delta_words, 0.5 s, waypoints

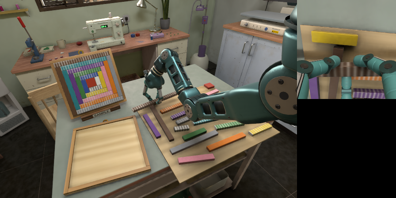R 2 517 678, 0 100 0, 100 0 -2, 29, tips 0 -21 152, 19 11 152, -21 12 153. Base. Camera 583, -4 60 80, 100 7 0

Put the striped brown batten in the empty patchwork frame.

R left 170 up 1 near 96 cw 9 close 15t500504498i496500499m507494497 B500500500
